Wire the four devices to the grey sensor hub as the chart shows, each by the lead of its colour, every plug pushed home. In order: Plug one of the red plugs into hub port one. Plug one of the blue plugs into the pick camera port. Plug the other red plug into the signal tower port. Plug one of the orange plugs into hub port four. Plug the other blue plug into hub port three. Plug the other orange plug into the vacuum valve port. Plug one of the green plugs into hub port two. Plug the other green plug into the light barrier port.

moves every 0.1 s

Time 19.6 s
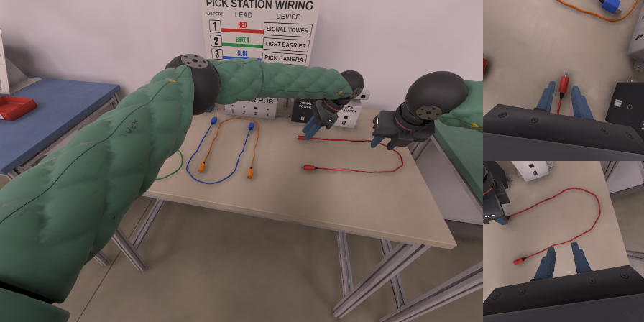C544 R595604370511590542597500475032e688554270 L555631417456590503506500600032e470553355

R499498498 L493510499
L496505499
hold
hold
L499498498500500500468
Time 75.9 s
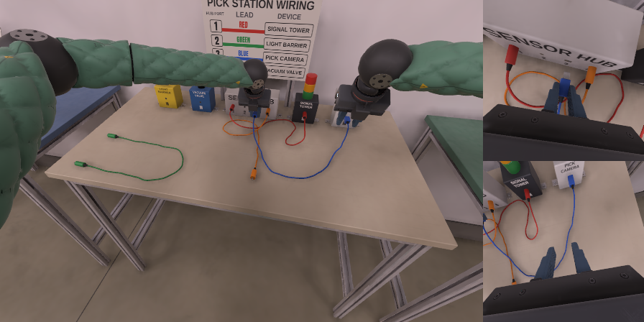C544 R572594384510590543597500478031e676535298 L511623441508591541598500482017e400543354

L499499500501501500500
hold
hold
hold
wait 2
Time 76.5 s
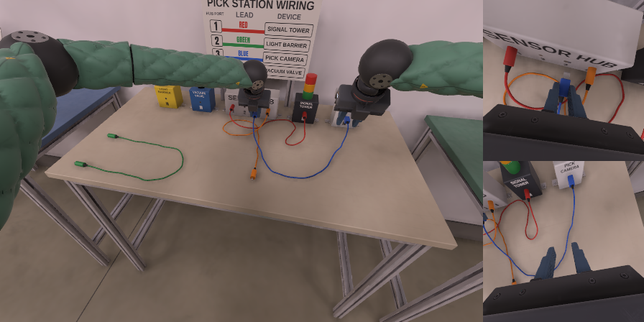C544 R572594384510590543597500478031e676535298 L511624442508590542598500481017e400543354

L499499501
L499498505
L499498507
L499498508
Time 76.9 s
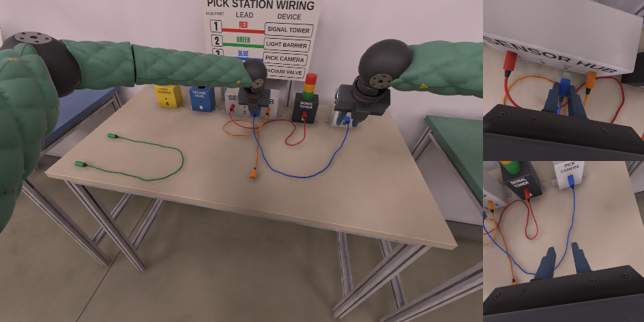C544 R572594384510590543597500478031e676535298 L511624444508590542598500481017e401543354

L499498506
L499498505
L500498505
L500498506
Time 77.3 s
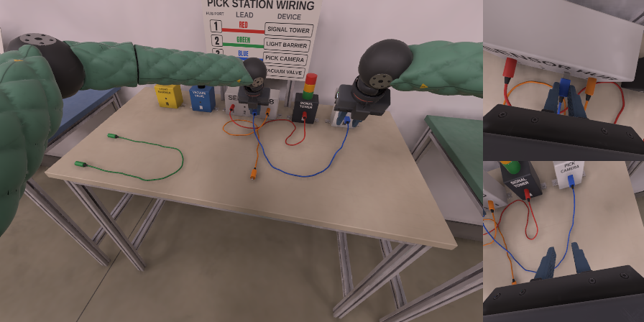C544 R572594384510590543597500478031e676535298 L511624447508590542598500481017e403544355

L501498507
L501499508
L501499508500500500500
L501499507
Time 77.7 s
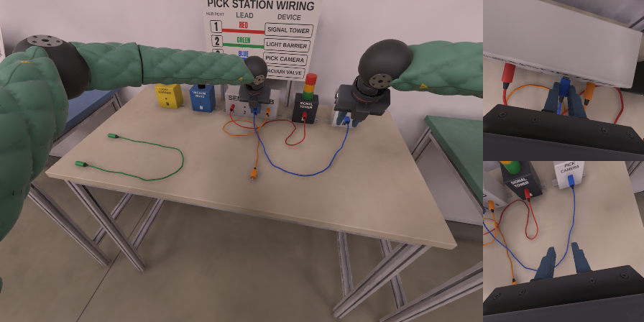C544 R572594384510590543597500478031e676535298 L511624450508591541598500481017e405545356

L500499507
hold
hold
L499499500
L499499498
